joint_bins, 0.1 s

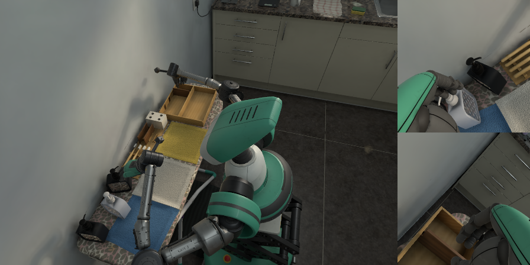R joints 87 61 -58 63 -144 93 -103, 595 -610 877, 1 -3 -100, 11 -99 3, 20, tips 15 30 124, 21 64 126, 4 65 125, -12 65 121, -28 67 109. L joints 108 51 -68 125 70 -98 69, 485 120 992, 0 0 -100, -100 0 0, 96, tips 15 12 123, 21 -106 124, 4 -106 125, -13 -107 122, -28 -104 102. Torso joints 148. Base. Camera 48 550 1903, 23 -61 -76, -95 -30 -5

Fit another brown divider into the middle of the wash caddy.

127 130 129 136 131 129 126 53 128 128 128 128 128 128 128 128 128 128 128 128 128 128 128 128 128 128 128 128 128 128 255 128 128 128 128 128 128 128 128 128 128 128 128 128 128 128 128 128 128 128
